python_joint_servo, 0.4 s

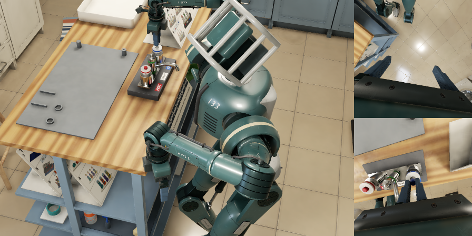R joints 75 128 -77 111 -81 88 16, 165 -586 153, 0 0 -100, -53 -85 0, 14. L joints -26 127 45 123 125 -82 53, 343 237 257, 0 0 -100, 0 100 0, 110. Torso joints 405. Base. Camera 529 1164 1485, -18 -68 -71, -97 25 0
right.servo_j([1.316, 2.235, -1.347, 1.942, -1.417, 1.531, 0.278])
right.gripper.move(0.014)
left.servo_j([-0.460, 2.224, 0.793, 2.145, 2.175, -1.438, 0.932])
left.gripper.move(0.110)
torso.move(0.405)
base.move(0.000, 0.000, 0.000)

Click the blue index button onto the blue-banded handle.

right.servo_j([1.330, 2.231, -1.396, 1.947, -1.439, 1.498, 0.280])
right.gripper.move(0.000)
left.servo_j([-0.457, 2.225, 0.795, 2.142, 2.179, -1.442, 0.931])
torso.move(0.404)
